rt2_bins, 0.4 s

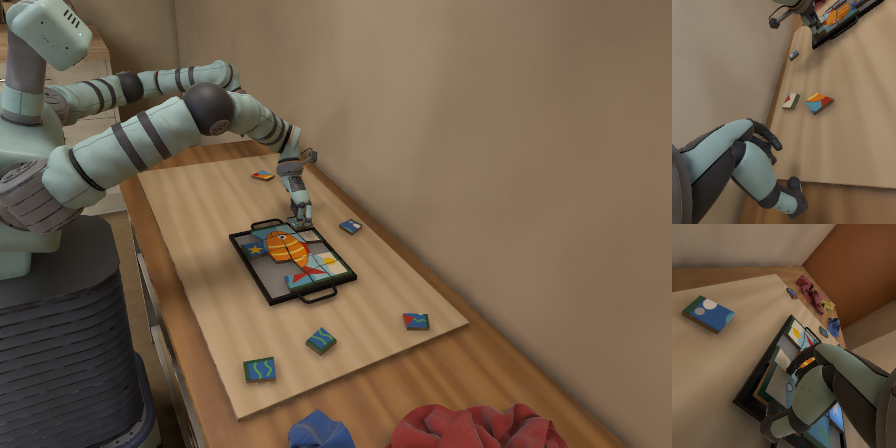R 617 -198 41, 0 0 -100, -10 -99 -1, 27, tips 13 12 91, 13 66 92, 5 38 52. L 653 238 76, -1 -1 -100, -62 78 0, 27, tips 13 -12 91, 13 -66 92, 6 -37 62. Base. Camera 193 -1001 627, 46 70 -54, 86 -49 10

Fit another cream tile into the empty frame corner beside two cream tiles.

0 128 127 122 128 127 129 217 128 128 128 128 128 128 128 128 128 128 128 128 128 128 128 170 128 128 128 128 128 128 128 128 128 128 128 128
